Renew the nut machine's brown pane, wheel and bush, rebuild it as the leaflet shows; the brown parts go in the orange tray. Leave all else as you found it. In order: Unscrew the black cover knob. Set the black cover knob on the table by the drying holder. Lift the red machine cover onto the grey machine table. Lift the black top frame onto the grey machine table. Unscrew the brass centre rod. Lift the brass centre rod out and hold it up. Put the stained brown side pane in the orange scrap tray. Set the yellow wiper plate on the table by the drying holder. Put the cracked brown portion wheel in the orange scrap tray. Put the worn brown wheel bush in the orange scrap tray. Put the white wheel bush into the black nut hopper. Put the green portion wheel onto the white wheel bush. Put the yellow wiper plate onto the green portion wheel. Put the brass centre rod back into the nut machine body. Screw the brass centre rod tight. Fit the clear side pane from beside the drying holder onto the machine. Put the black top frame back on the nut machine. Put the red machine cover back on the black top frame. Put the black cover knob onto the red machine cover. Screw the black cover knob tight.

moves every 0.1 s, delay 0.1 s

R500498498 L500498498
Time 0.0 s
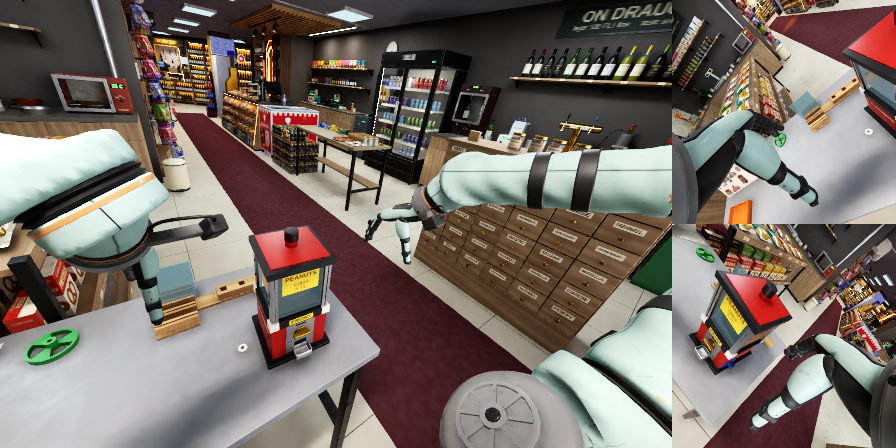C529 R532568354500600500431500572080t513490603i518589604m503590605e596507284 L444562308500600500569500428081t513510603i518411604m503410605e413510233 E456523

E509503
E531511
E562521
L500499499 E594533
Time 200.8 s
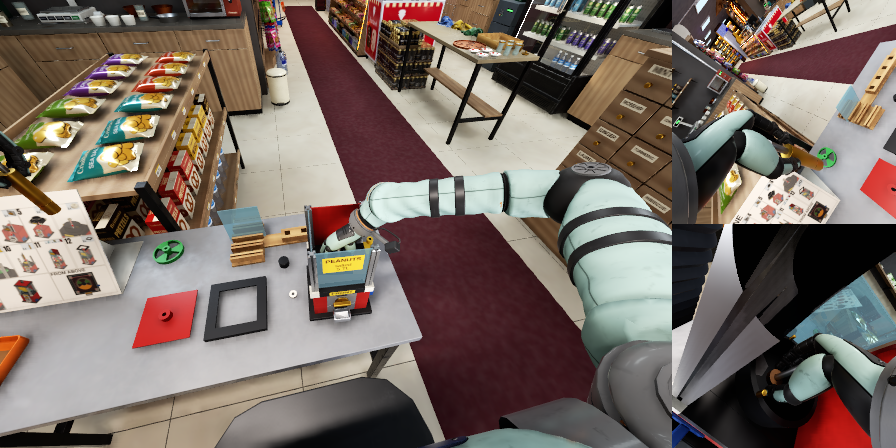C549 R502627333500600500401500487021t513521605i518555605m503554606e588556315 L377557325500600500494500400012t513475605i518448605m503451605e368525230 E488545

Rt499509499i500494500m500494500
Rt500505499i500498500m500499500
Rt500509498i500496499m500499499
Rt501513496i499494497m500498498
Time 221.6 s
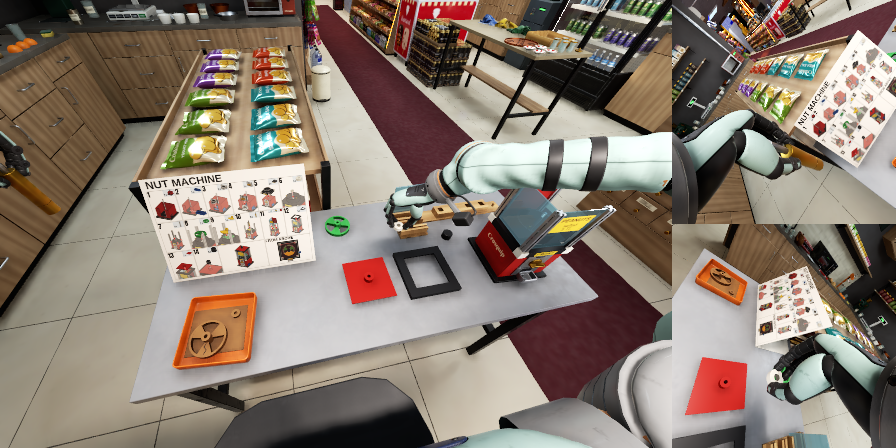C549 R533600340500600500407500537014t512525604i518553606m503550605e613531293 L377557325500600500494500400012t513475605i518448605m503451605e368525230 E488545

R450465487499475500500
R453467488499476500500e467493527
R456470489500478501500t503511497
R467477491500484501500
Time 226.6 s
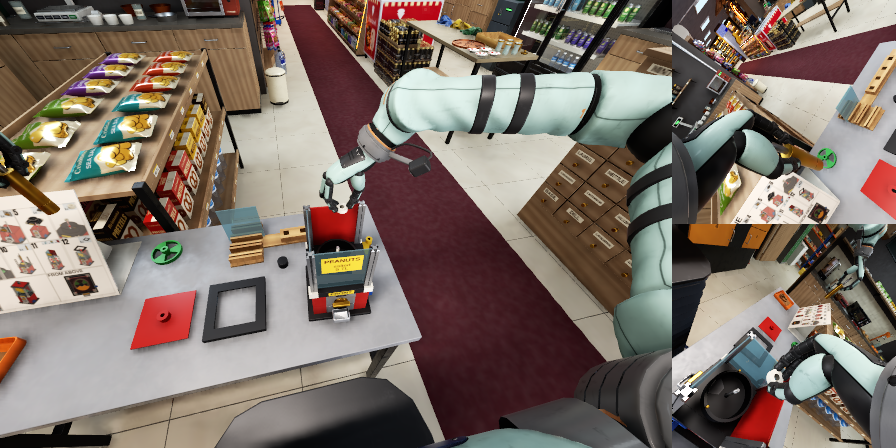C549 R503580333500600500401500487013t513525604i518553605m503550605e593527311 L377557325500600500494500400012t513475605i518448605m503451605e368525229 E488545

hold
hold
hold
hold
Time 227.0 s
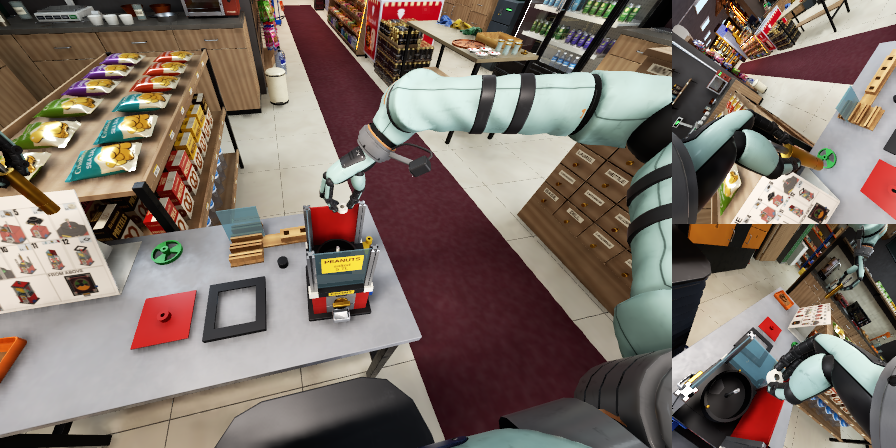C549 R503580333500600500401500487013t513525604i518553605m503550605e592527310 L377557325500600500494500400012t513475605i518448605m503451605e368525229 E488545

hold
R500508498
R500519498
R499531498
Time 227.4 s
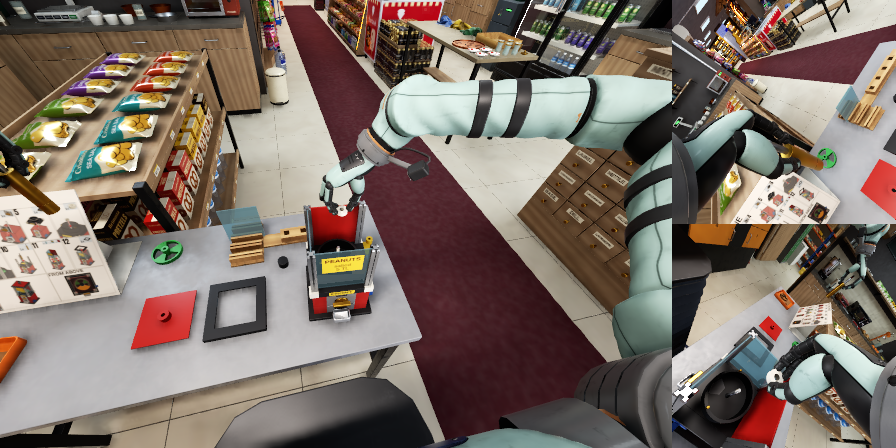C549 R503583333500600500401500487013t513525604i518553605m503550605e593528311 L377557325500600500494500400012t513475605i518448605m503451605e368525229 E488545

R499539497
R499539497
R499534498
R500528498e495513504
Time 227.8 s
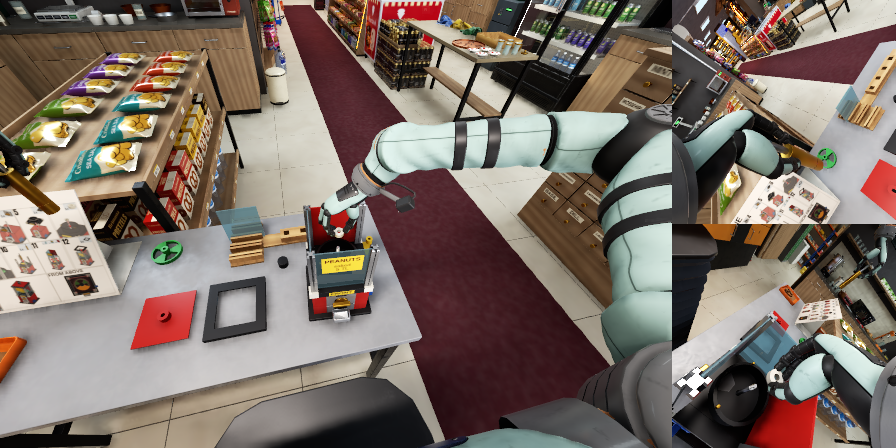C549 R502600333500600500401500486013t513525604i518553605m503550605e591536313 L377557325500600500494500400012t513475605i518448605m503451605e368525229 E488545

R501521498
R501510499
R502502499
hold
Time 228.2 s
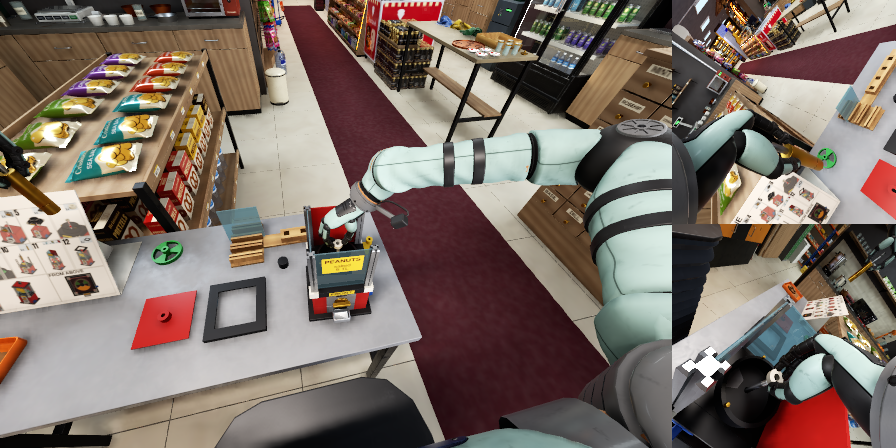C549 R502608333500600500401500487013t513525604i518553605m503550605e590541315 L377557325500600500494500400012t513475605i518448605m503451605e368525229 E488545

hold
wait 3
R501500499
R501502500
R501503501
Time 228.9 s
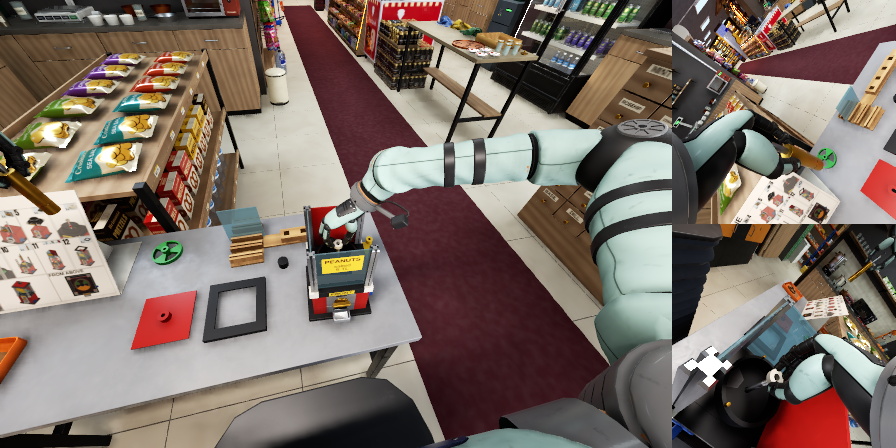C549 R502608333500600500401500487013t513525604i518553605m503550605e590541314 L377557325500600500494500400012t513475605i518448605m503451605e368525229 E488545

R501503500
R501502499
R501502499
R501502499
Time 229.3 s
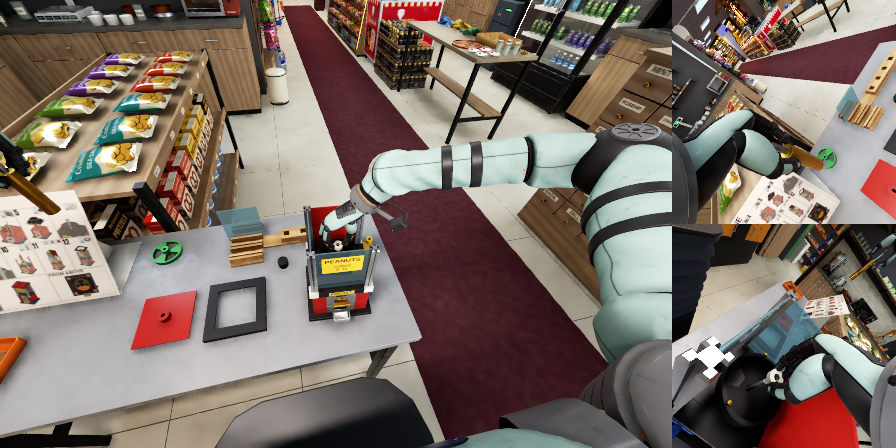C549 R502610333500600500401500487013t513525604i518553605m503550605e589542315 L377557325500600500494500400012t513475605i518448605m503451605e368525229 E488545

R501501499
R501502499
R501502499
R501501499
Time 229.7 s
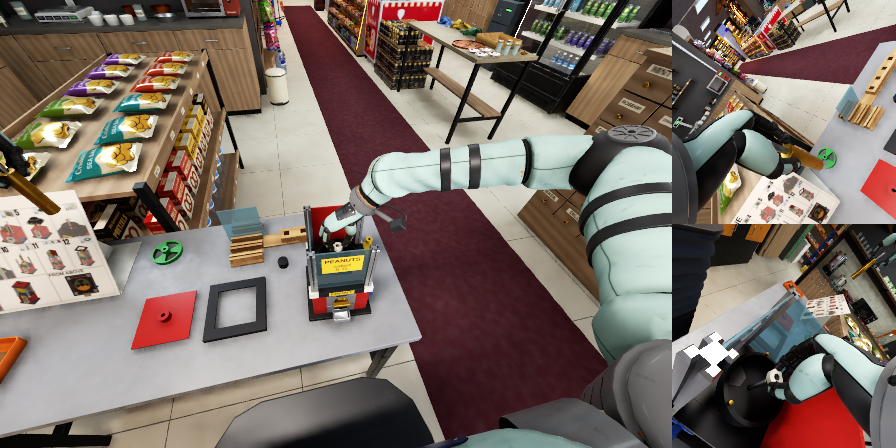C549 R502611333500600500401500487013t513525604i518553605m503550605e589543315 L377557325500600500494500400012t513475605i518448605m503451605e368525229 E488545

hold
hold
hold
R502506499
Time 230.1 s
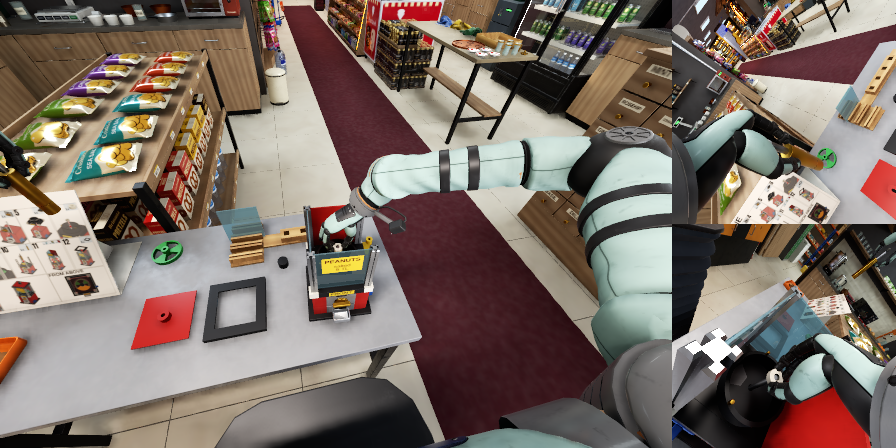C549 R502612333500600500401500487013t513525604i518553605m503550605e589544315 L377557325500600500494500400012t513475605i518448605m503451605e368525229 E488545

R502514499
R501518499501501501500
R501520499
R501520499
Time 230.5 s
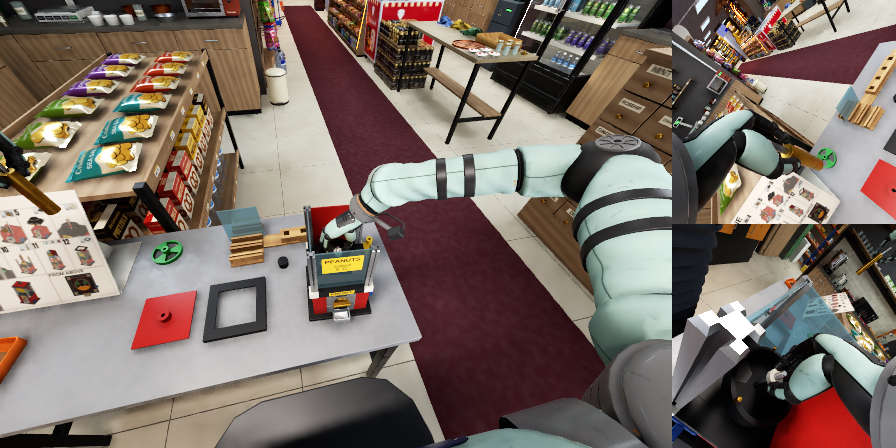C549 R502617333500600500401500487013t513525604i518553605m503550605e589547315 L377557325500600500494500400012t513475605i518448605m503451605e368525229 E488545

R501518499
R502513499
R501509499
R501504499
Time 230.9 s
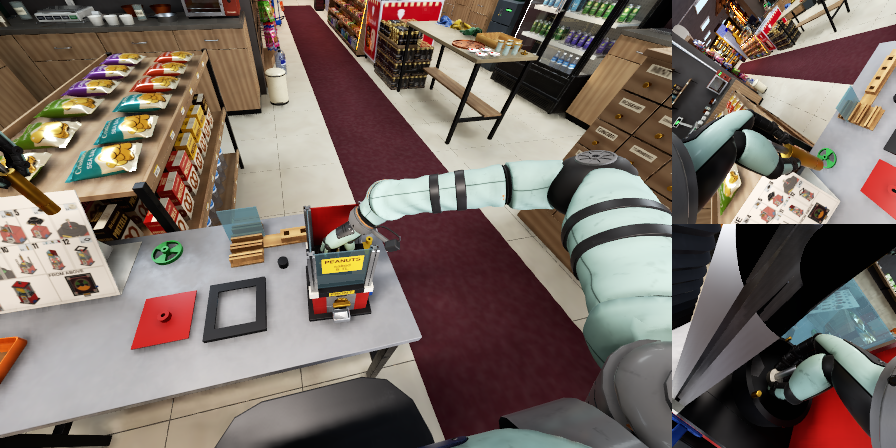C549 R502625333499600500401499487013t513525604i518553605m503550605e588552315 L377557325500600500494500400012t513475605i518448605m503451605e368525229 E488545

hold
hold
Rt500508498i500495499m500499500
Rt500503500i500498500
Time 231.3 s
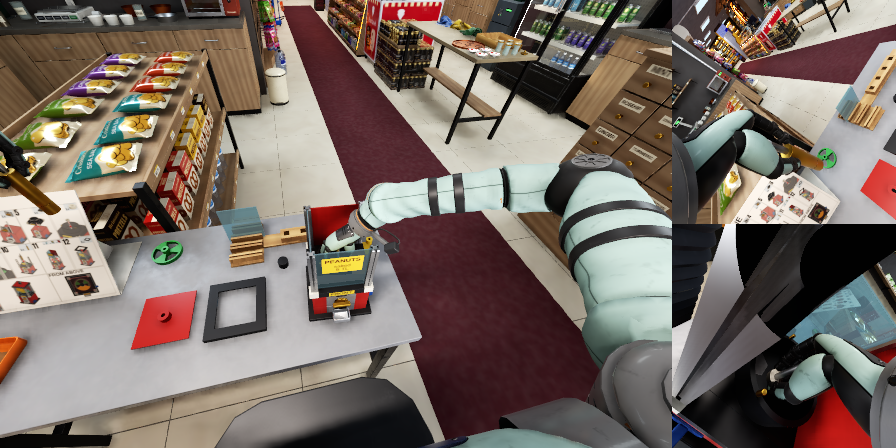C549 R502627333499600501401500487013t513525604i518553605m503550605e588553315 L377557325500600500494500400012t513475605i518448605m503451605e368525229 E488545

Rt500499500i500501500m500501500
Rt500499500i500501500
Rt500498500i500502500m500502500
Rt500498500i500502500m500503500
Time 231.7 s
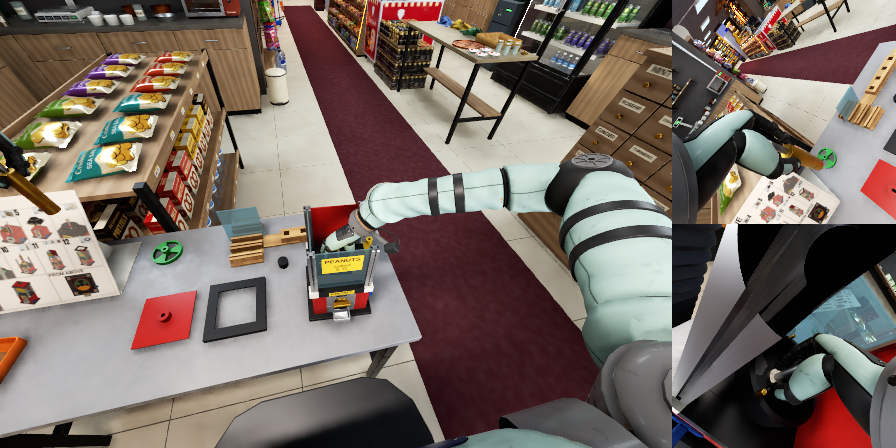C549 R502627333499600501401500487016t513524604i518554606m503551605e588553315 L377557325500600500494500400012t513475605i518448605m503451605e368525229 E488545

Rt500497500i500503500m500503500
Rt500498500i500503500
Rt501500500i500503500
hold
hold
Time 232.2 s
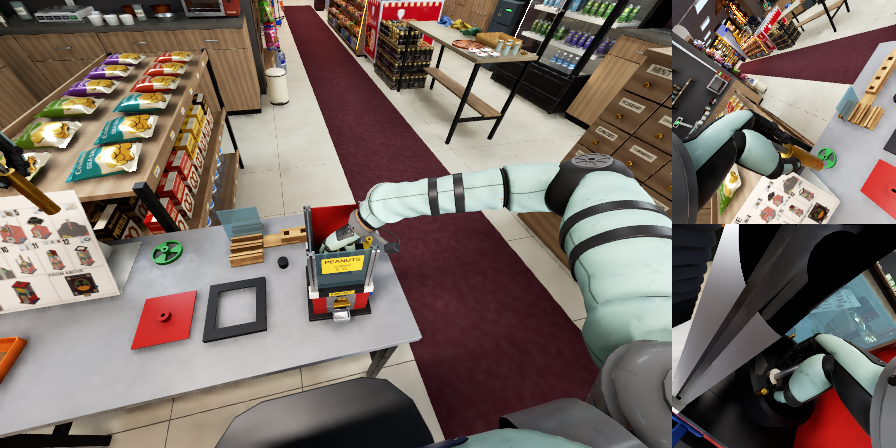C549 R502627333499600501401500487022t513521604i518558606m503554605e588553315 L377557325500600500494500400012t513475605i518448605m503451605e368525229 E488545

hold
R501497499
R501489499
R501478499i500499500m500503500
R501464499t499499500e502477500
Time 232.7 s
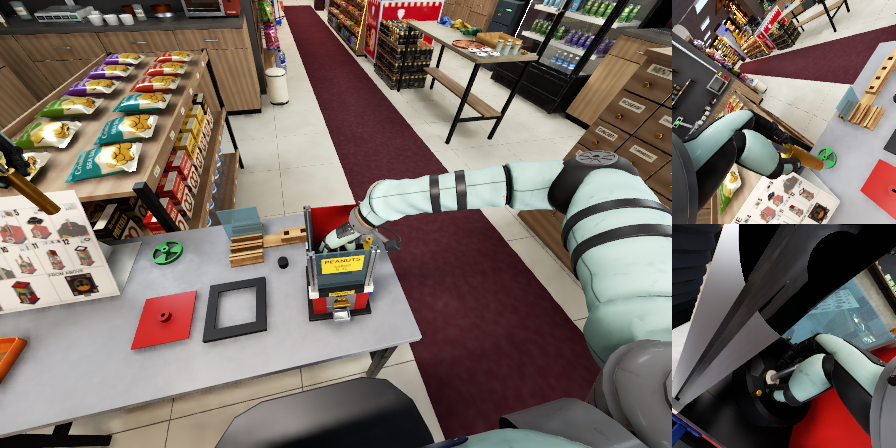C549 R502624333499600501401500487022t513522604i518559606m503554605e588552315 L377557325500600500494500400012t513475605i518448605m503451605e368525229 E488545

R501452500
R504445503499502500500
R507442507499506500500
R512444515500511500500
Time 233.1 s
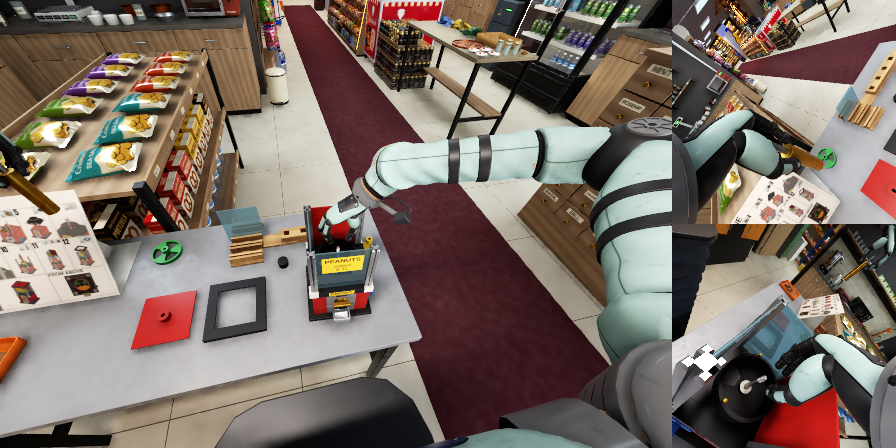C549 R503602334499600501400499490024t513521604i518558606m503557605e591540314 L377557325500600500494500400012t513475605i518448605m503451605e368525229 E488545

R517448523500516500500e510470488
R521452530499519500500
R524459534499521500500
R527480538500523500500
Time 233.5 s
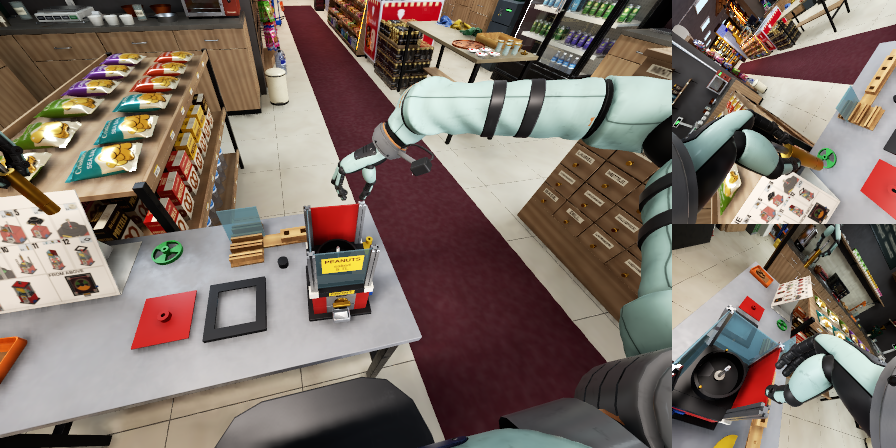C549 R510581346500600500401500515024t512521604i518558606m503557605e596527309 L377557325500600500494500400012t513475605i518448605m503451605e368525229 E488545

R529503542500524499500
R528523541500522499500
R526536537501520500500
R525542535501518500500e496516507
